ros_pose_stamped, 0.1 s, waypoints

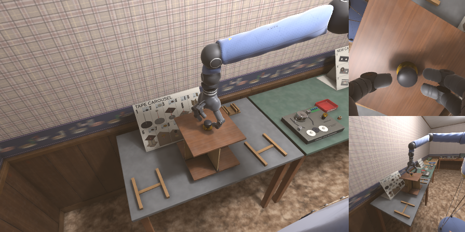R 718 133 291, 1 1 -100, 83 56 1, 51, tips 0 -37 160, 15 37 162, -15 36 163. Base. Camera 30 354 1017, 73 -6 -68, -16 -98 -8
pose: {position: {x: 0.7184, y: 0.1327, z: 0.2913}, orientation: {x: 0.467, y: 0.884, z: 0.005, w: 0.001}}
gripper: {position: 0.0512}
thumb: {thumb_x: 0.0000, thumb_y: -0.0371, thumb_z: 0.1604}
index: {index_x: 0.0152, index_y: 0.0367, index_z: 0.1622}
middle: {middle_x: -0.0152, middle_y: 0.0365, middle_z: 0.1625}
base: {forward: 0.0000, left: 0.0000, turn_left: 0.000}

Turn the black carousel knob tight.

pose: {position: {x: 0.7092, y: 0.1342, z: 0.3103}, orientation: {x: 0.438, y: 0.899, z: 0.012, w: 0.005}}
gripper: {position: 0.0521}
thumb: {thumb_x: 0.0000, thumb_y: -0.0370, thumb_z: 0.1605}
index: {index_x: 0.0152, index_y: 0.0368, index_z: 0.1630}
middle: {middle_x: -0.0152, middle_y: 0.0363, middle_z: 0.1626}
